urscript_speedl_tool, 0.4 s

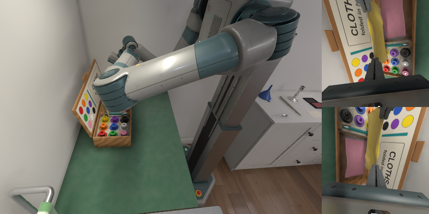R -252 543 845, -48 88 -7, -87 -48 -12, 2. L -229 542 672, -48 87 -7, 87 49 11, 2. Camera 1546, 8 65 76, 99 -12 0

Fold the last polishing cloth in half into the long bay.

speedl(in_tool([0.001, 0.000, 0.000, 0.00, 0.00, 0.00]), a=5) # right
rq_move(249) # right
speedl(in_tool([-0.001, 0.000, 0.000, 0.00, 0.00, 0.00]), a=5) # left
rq_move(249) # left
